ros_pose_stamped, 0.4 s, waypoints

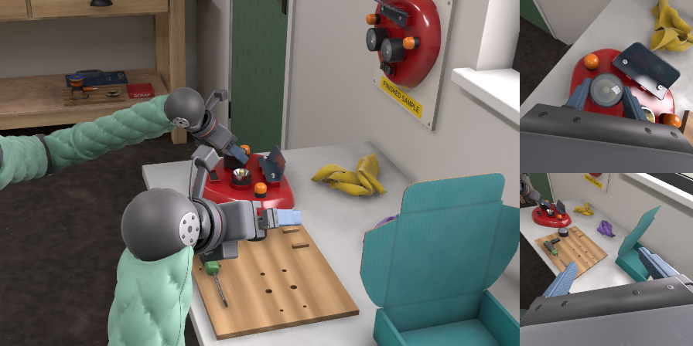R 653 8 1091, 44 79 -43, 87 -26 42, 110. L 522 687 856, 48 48 -74, 70 -71 0, 55. Camera 741 -808 1608, -9 88 -47, 99 12 4
right_pose: {position: {x: 0.6532, y: 0.0079, z: 1.0911}, orientation: {x: -0.605, y: -0.590, z: -0.512, w: 0.155}}
right_gripper: {position: 0.1100}
left_pose: {position: {x: 0.5220, y: 0.6870, z: 0.8562}, orientation: {x: -0.862, y: -0.354, z: -0.336, w: 0.138}}
left_gripper: {position: 0.0555}

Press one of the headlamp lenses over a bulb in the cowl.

right_pose: {position: {x: 0.6531, y: 0.0079, z: 1.0912}, orientation: {x: -0.605, y: -0.590, z: -0.512, w: 0.155}}
left_pose: {position: {x: 0.5220, y: 0.6870, z: 0.8462}, orientation: {x: -0.862, y: -0.354, z: -0.336, w: 0.138}}
left_gripper: {position: 0.0457}
